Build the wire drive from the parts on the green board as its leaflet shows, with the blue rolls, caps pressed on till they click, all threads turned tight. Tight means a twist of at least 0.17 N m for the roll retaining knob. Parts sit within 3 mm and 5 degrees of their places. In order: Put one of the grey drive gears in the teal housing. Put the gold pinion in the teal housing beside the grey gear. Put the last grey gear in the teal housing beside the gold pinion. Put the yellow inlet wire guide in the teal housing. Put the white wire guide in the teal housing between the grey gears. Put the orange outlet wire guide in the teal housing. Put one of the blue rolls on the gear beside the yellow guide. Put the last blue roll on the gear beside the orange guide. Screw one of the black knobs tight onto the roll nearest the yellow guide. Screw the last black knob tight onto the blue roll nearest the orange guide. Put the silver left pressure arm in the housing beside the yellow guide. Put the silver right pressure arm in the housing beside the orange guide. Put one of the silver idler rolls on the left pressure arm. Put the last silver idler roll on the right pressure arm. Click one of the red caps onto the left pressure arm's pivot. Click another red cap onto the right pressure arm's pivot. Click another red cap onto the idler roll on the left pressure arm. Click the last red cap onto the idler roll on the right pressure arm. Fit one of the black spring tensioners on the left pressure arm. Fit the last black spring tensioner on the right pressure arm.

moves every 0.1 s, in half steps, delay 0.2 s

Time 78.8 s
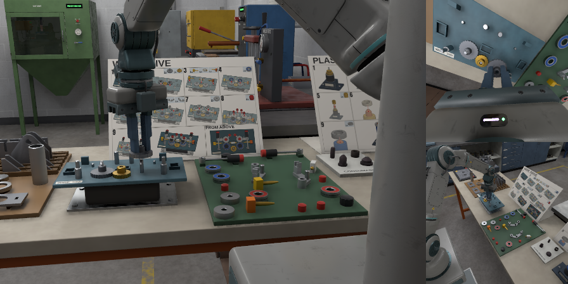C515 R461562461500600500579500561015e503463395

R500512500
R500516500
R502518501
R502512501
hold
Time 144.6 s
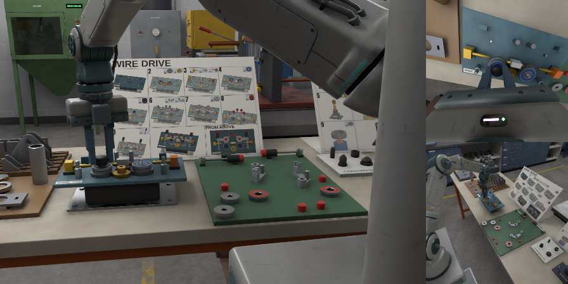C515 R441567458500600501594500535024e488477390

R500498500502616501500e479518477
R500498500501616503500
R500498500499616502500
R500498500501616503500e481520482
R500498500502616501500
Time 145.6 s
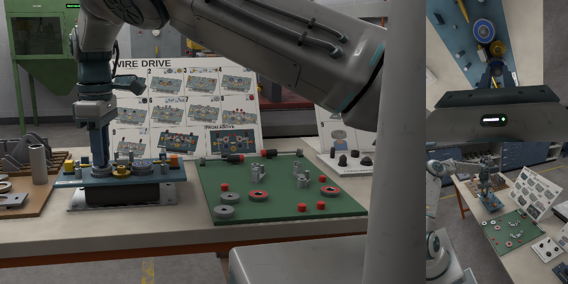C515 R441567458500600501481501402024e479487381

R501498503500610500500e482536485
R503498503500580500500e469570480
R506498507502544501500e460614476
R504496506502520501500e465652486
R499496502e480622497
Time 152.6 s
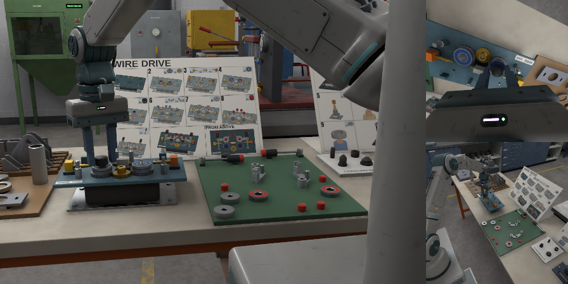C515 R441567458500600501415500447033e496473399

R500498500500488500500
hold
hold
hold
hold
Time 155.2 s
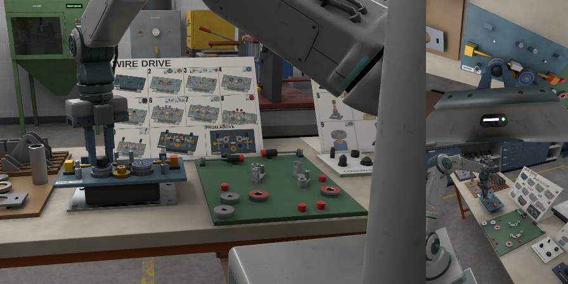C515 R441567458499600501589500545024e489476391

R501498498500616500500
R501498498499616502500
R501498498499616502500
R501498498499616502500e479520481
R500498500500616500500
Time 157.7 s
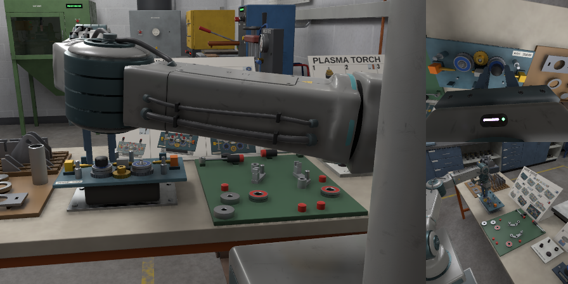C515 R441567458499600500407499464033e468517374

R502500501501394498500e501500498
R502500501500386500500
R500500500500384500500e501498498
R500498500500384500500
R502500501500384500500e501498498
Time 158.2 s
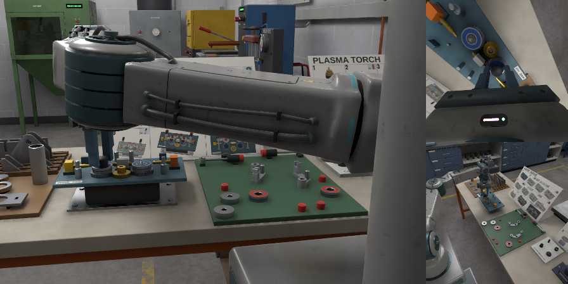C515 R441567458500600501467501406033e468516374

R500500500500386500500
R500500500501386498500e501496498
R500500500501384498500
R502500501500384500500e501498496
R500498500500384500500
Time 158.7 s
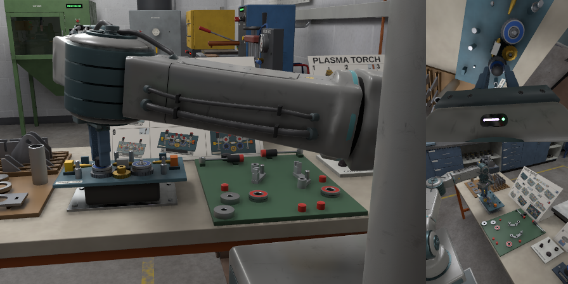C515 R441567458500600501566501425033e468514374

R500500500500384500500e501498496
R500498500500384500500
R503500499501386498500e501494498
R500498500501386498500
R500500500501384498500e501494503
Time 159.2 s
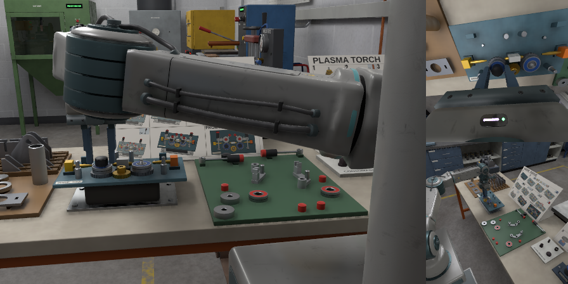C515 R441567458499600501598501520033e469513374

R500500500500384500500
R502500501500384500500e501496496
R500498500500384500500
R500500500501384498500e503490499
R500500500503384499500e501490496
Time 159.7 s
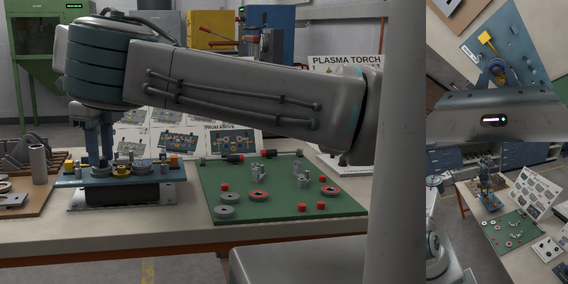C515 R441567458499600501531500595033e469510374

R501498498502384501500
R500498500500386500500e503492499
R502500501501386498500
R502502501501384498500e503492499
R500498500500388500500
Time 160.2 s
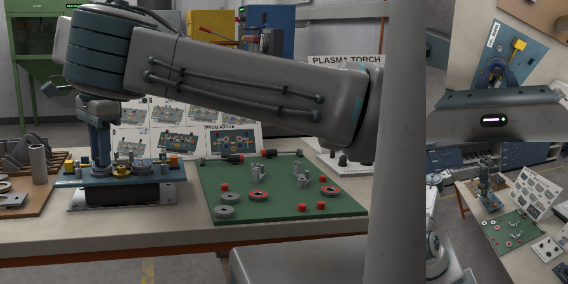C515 R441567458499600501440499580033e470507374

R500498500500418500500
R500500500500452500500e501498498
R500500500500472500500
R500500500500476500500
R502500501500478500500
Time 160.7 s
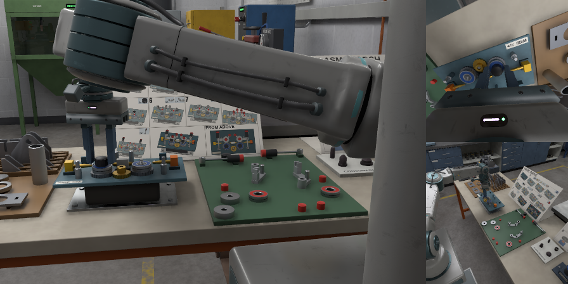C515 R441567458499600501400499509033e470505375

R502500501500478500500
R504500501500478500500e512464507
R506502502501478498500e534414524
R503500499500476500500e547396535
R499496497500472500500e552408544
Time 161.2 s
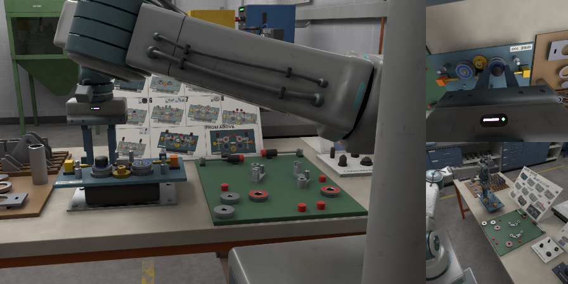C515 R441568458500600500401500488033e471502376

R499500497500466500500e562418556
R498500499500460500500e570428568
R500498500500458500500e572442570
R499498497500458500500e568460569
R499500497500458500500e564474567
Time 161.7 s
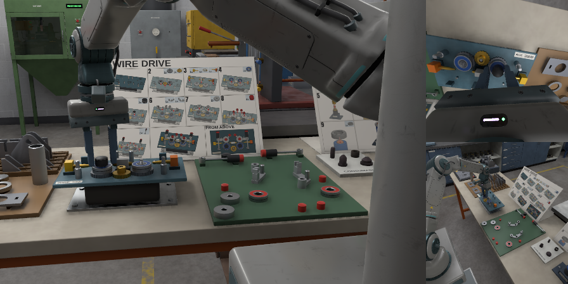C515 R441568458500600500409500459033e486479389

R499500497500460500500e560486566
R498498499500464500482e554494561
R498498499500476500500
Re515500517
hold
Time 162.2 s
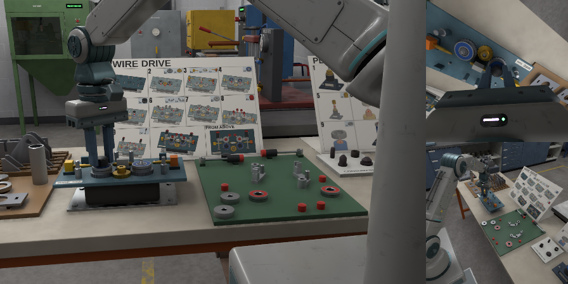C515 R441567458500600501428500430024e503472406

hold
hold
R500498500500530500500e503500503
R500498500500564500500
R500498500499592502500
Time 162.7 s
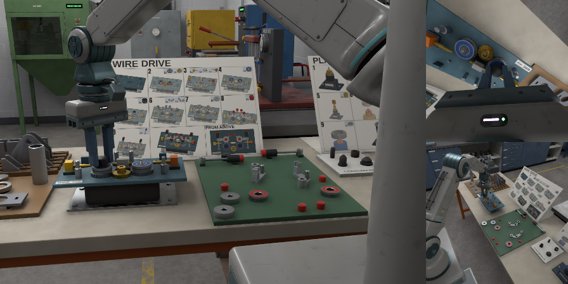C515 R441567458500600501430500429024e504472408

R500498500499610502500
R500498500500616500500
R500498500500618500500
R500498500502618501500
R502498501502618501500e477500472
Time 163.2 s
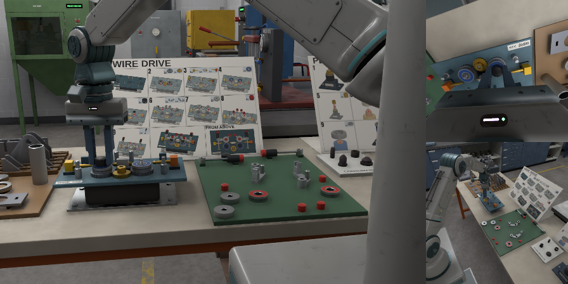C515 R441567458500600500401500514024e502472406

R502498501500616500500
R502498501500616500500
R502498501502618501500
R502498501502618501500e477506472
R503498499502618501500
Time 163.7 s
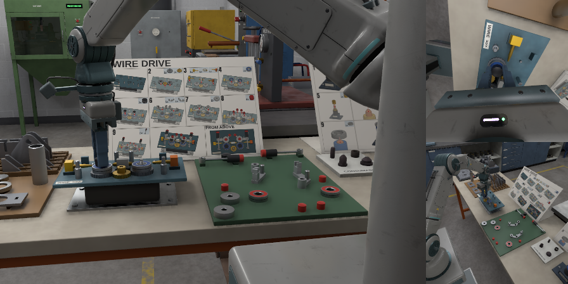C515 R441568458500600500465499594024e496473399

R503498499502618501500
R503498499500618500500
R503498499500618500500e478514474
R503498499500616500500
R503498499500616500500
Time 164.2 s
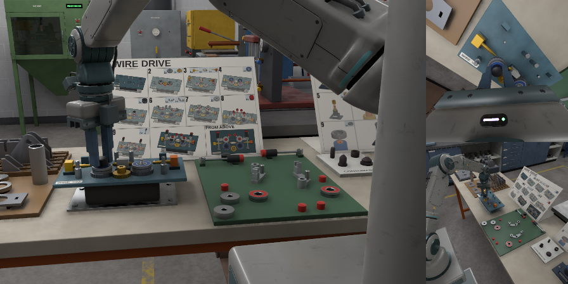C515 R441568458499600501558500582024e491475393

R501498498500618500500
R501498498500618500500
R501496498500618500500e479518477
R501496498499618502500
R501496498501616503500
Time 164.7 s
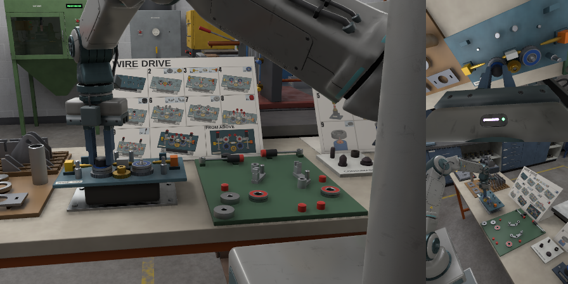C515 R441568458500600501597500478024e486479388

R500496500502616501500
R500496500502618501500e481522482
R500496500502618501500
R500496500501618503500
R500496500501614503500e484518485
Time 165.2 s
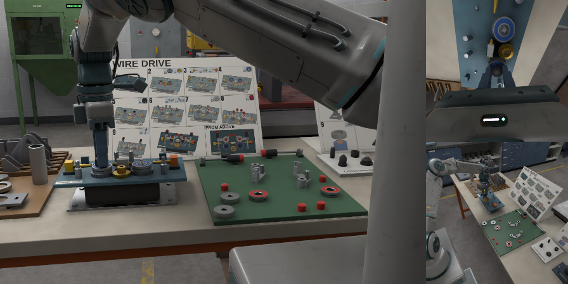C515 R441568458500600501527501404024e481484383

R500496500500586500500
R500496500500554500500
R502496501500526500500
R503498499500510500500
hold
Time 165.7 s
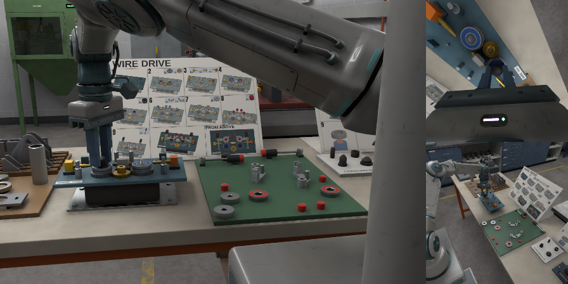C515 R441568458499600501455500411024e478488380

R503498499500502500500
R501498498500502500510
R501498498500502500509
hold
hold
R502500501
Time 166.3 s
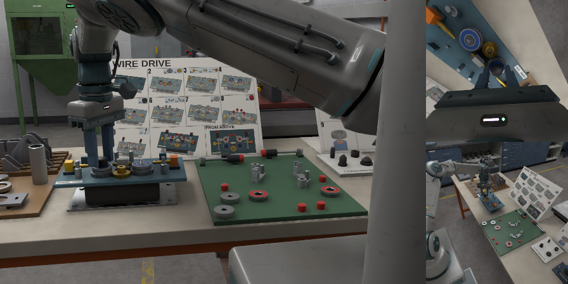C515 R441567458499600501453500412034e477488380

hold
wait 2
R500492500
R500482500
R500472500500498500500
R503466503500496500500
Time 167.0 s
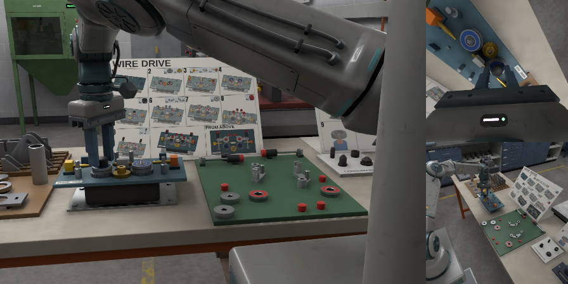C515 R441567458499600501453500412033e478488380

R513464511500488500500
R524464522500478500506
R535470533500464500500
R546480543500452500500e518488531
R558490555500440500500
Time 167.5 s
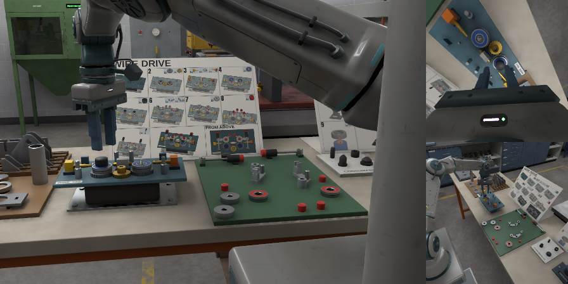C515 R442559460499600501458501409033e480484382

R567498564501430498500
R572504568500426500500
R570508568498424499500
R570512568500424500500
R570516568500424500500
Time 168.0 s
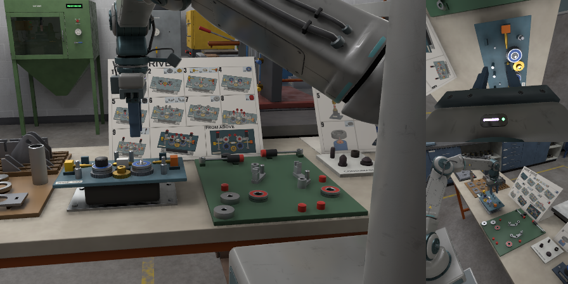C515 R457556473500600501509501400039e487480393

R572518568500424500500e536512561
R572520570500424500500
R570524568500424500500
R570526568500424500500
R570526568500424500500
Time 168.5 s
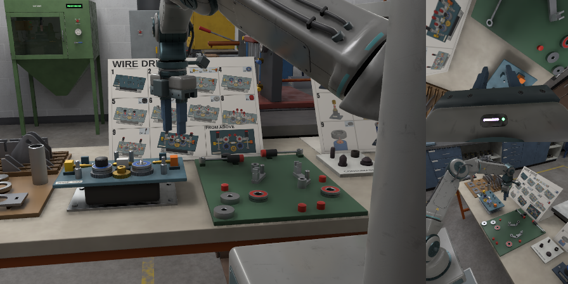C515 R477560493500600500575500434039e498482410

R570526568500424500500
R569530565500426500500
R566534562502430501500
R555534553502440501500
R544528542500452500500
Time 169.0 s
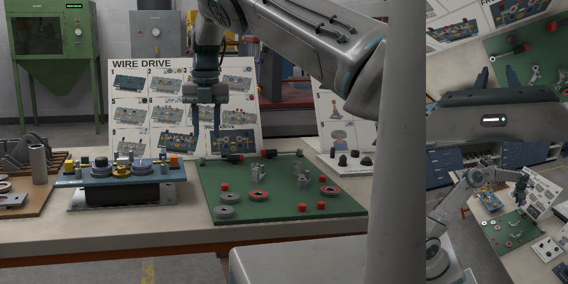C515 R496568511500600500600500497039e512490427

R531524531500466500500
R522520521500478500500
R511514511500488500500
R503508503
hold
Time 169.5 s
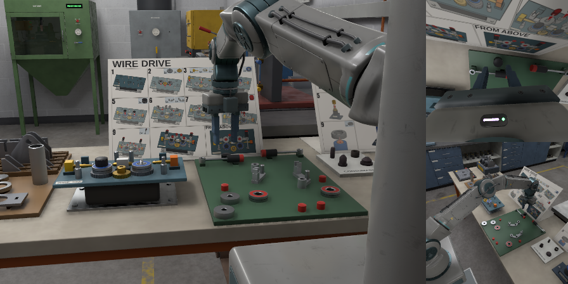C515 R506575522500600500593500537039e521500437

hold
hold
R499510497
R499520497e490510498
R499532497
R501538498
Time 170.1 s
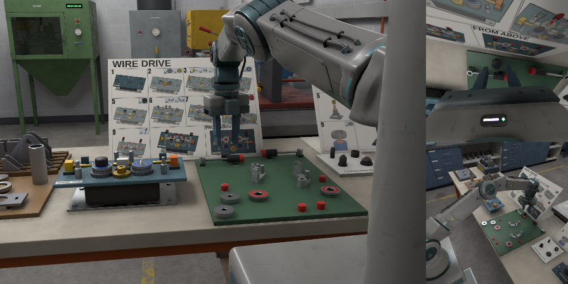C515 R507577522500600500592500538039e522501437

R500534500
R500522500
R500510500
R500504500500500500476
hold
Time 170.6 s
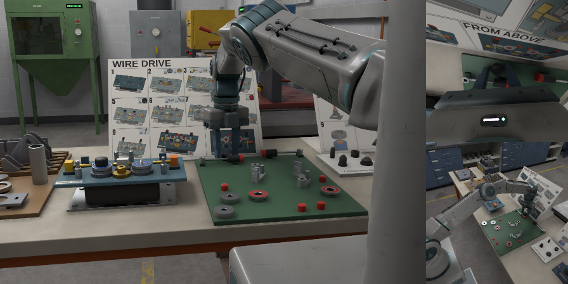C515 R506585522500600500592500538039e520505438

hold
hold
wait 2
R500492500
R501482498
R497474492500490500500
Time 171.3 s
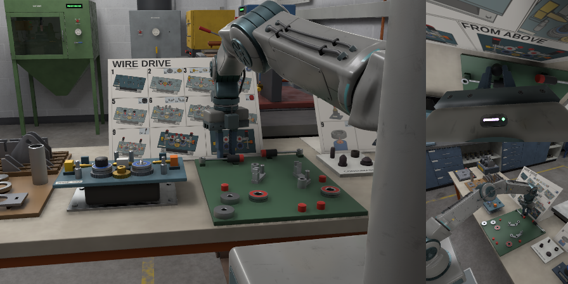C515 R506585522500600500592500538024e520505438

R491468486500478500500
R483464478500464500500
R478460472500452500500
R472462461500438500500
R466464455500428500500
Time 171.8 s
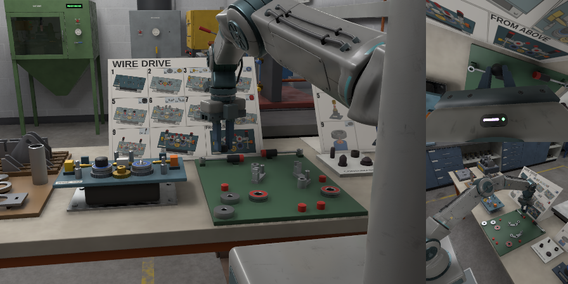C515 R504578518500600500583500555024e519499435

R463466451499422502500
R465468452499422502500e486448463
R465470452500422500500
R464472450500420500500
R463474451500418500500
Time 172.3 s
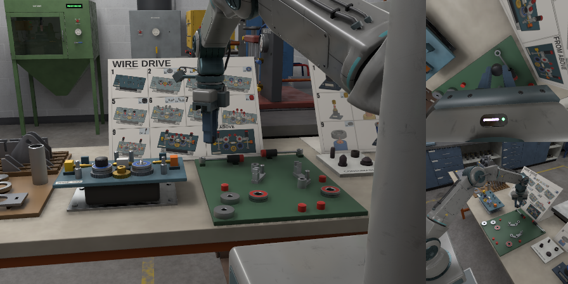C515 R496569508499600500537500593024e515484426

R465476452500420500500
R463480451500420500500
R463484451500420500500
R465488452500420500500
R465490452500422500500e500474477
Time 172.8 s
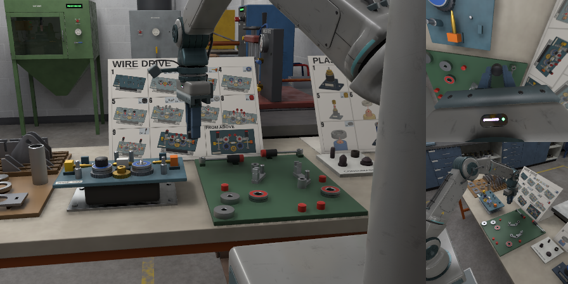C515 R486563495500600500465499594024e515472418

R464492450500422500500e500478477
R464496450499420502500e502480479
R465498452499420502500e504482484
R465498452500420500500
R463500451500420500500
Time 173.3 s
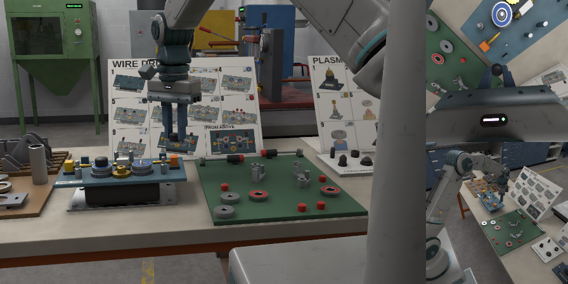C515 R476561480499600500408499539024e516465412

R463500451500420500500
R465502452500422500500
R467504453500424500500
R468504460499434502500
R474504467499444502500e517498511
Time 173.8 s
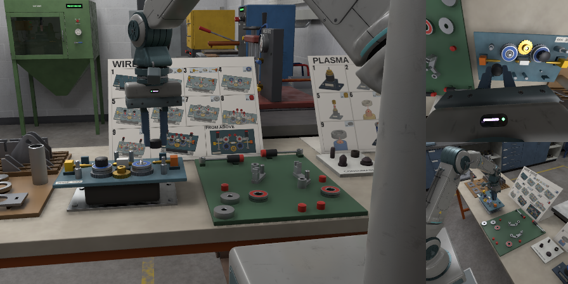C515 R466561468500600500405500468024e517462409

R481506476500458500500e523502519
R489506483500472500500e519504518
R493506491500486500500e512504513
R499506497e509504510
hold
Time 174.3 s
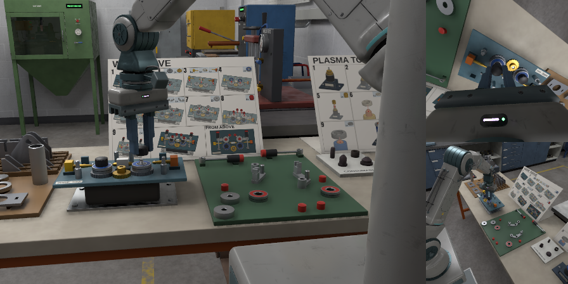C515 R461563461499600500426500433024e521461411

hold
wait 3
R497502501
R497504501e505506510
R499506502e508508514
R501506503e508506512
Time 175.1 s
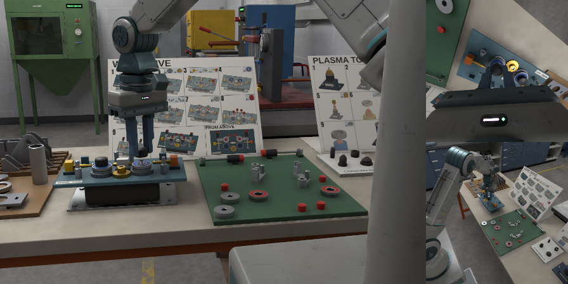C515 R461563461499600501426500433024e522462412

R500508500e506506511
R498510499e506506511
R501510498e506508511
R500508500e507506509
hold
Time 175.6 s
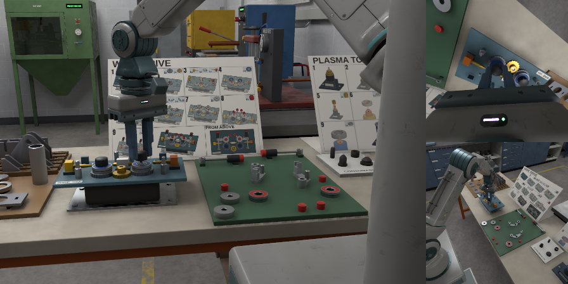C515 R460565461499600501426500433024e523464416

R501504498500504500500
R501504498500530500500
R501504498498560499500
R501504498498588499500
R499504497500608500500
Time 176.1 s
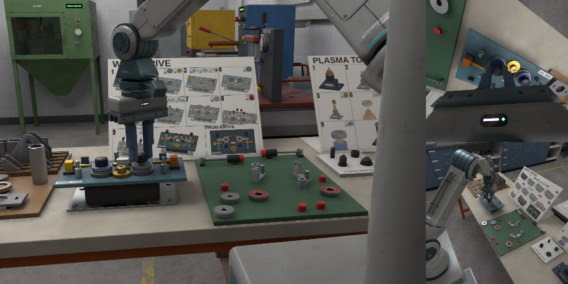C515 R460566461499600501421500439024e524464416

R499504497500616500500
R499504497499618502500
R499504497499618502500
R498504499497618501500e470498473
R498502499497618501500
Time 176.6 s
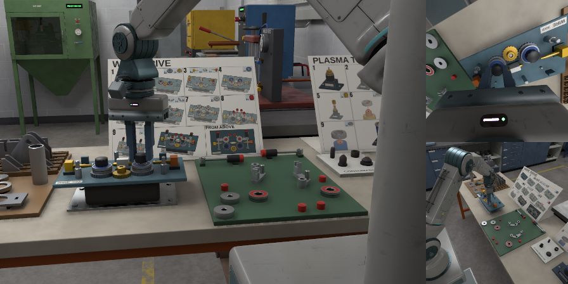C515 R461566461499600501402499517024e518463411

R498502499500618500500
R498502499500616500500
R496502499500616500500
R496502499500618500500
R496502500499618502500
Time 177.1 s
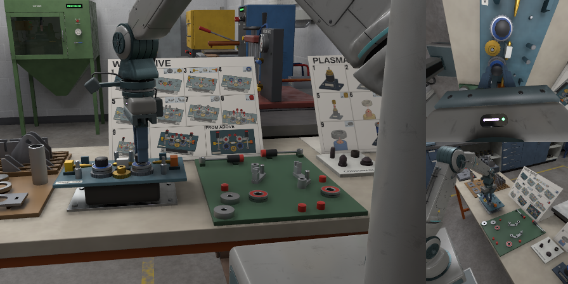C515 R461566461499600501477499597024e511462404

R497502501499618502500e469508475
R497502501499618502500
R497502501499618502500
R497502501499618502500
R497502501499618502500
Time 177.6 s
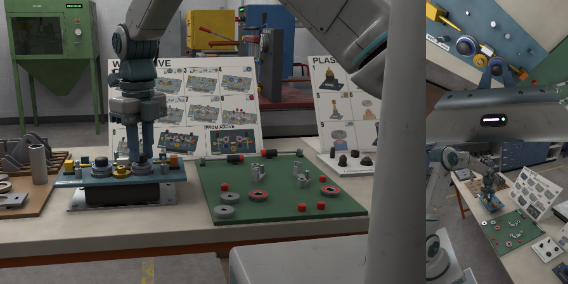C515 R461566461499600501574500567024e504463398

R497502501499618502500
R497502501499618502500e469518475
R497502501499618502500
R499502502499616502500
R499502502499616502500
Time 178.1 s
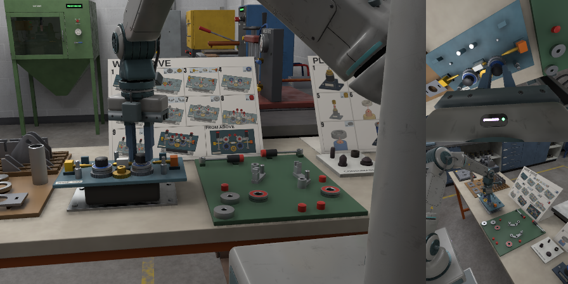C515 R460566461499600501595501468024e497466392

R499500502500618500500
R499500502500618500500
R499500502500618500500e469526475
R499500502500618500500
R500500500500616500500
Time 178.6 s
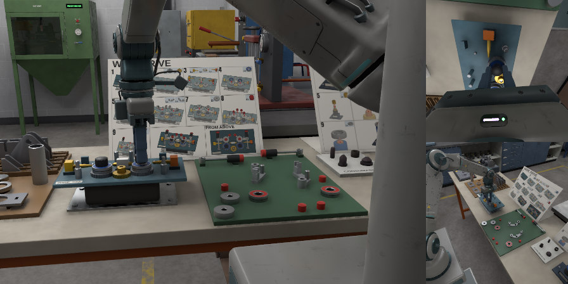C515 R460567461499600500518500402024e491471386

R500500500500616500500e470532478
R500500500500616500500
R500500500500610500500
R500500500499582502500e481524488
R498500499499552502500e481526488
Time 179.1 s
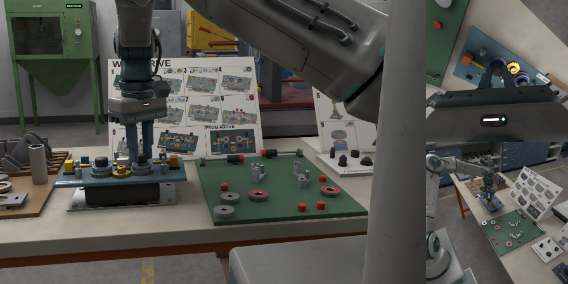C515 R460567461499600501430500429024e483479381

R498500499500524500500
hold
hold
R498500499500500500510
hold
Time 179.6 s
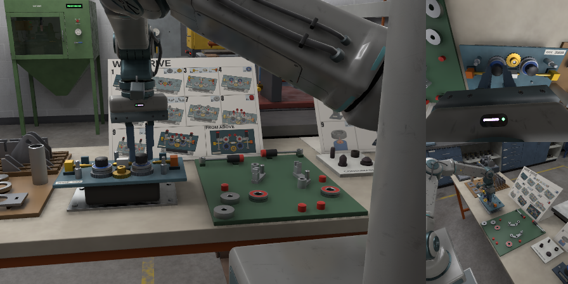C515 R461567461499600501403500475024e479483378

hold
hold
R502500501499494502500
R502500501500468500500
R502500501500440500500
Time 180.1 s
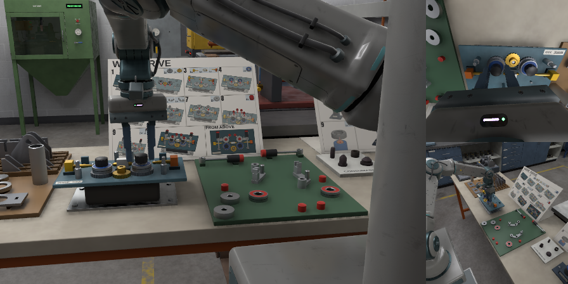C515 R460567461499600501403500475034e479483378

R500498500500412500500e512484509
R500498500500396500500
R500500500500388500500
R502500501500386500500
R502500501500386500500
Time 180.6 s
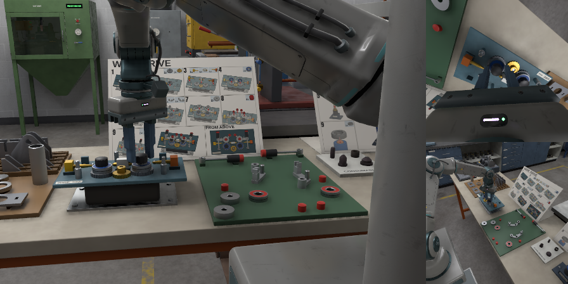C515 R460567461499600500434500425034e482480380

R500500500502386501500e520478514
R500498500502386501500
R501500498500386500500
R500498500500386500500
R502500501500386500500
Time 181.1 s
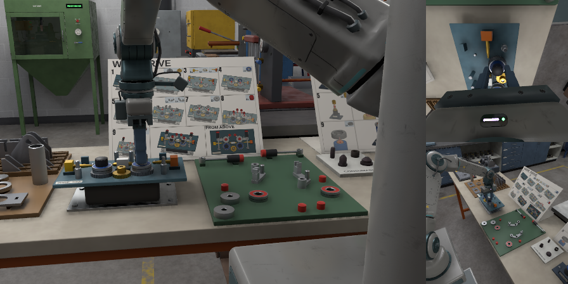C515 R460567461499600501532501405034e488473385

R500500500500386500500e523484518
R500500500500386500500
R500500500502384501500
R502500501502386501500
R502498501500386500500
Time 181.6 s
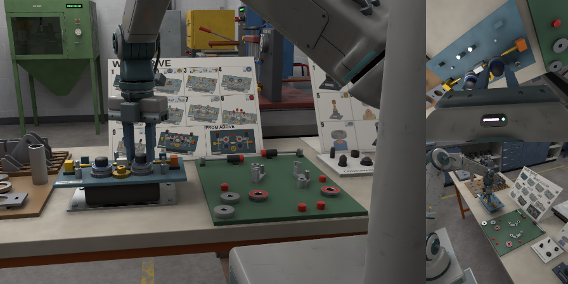C515 R460567461499600500595501470034e495468390

R500500500501386498500e523490519
R500500500500386500500
R501500498500386500500
R502498501500386500500
R500500500500386500500
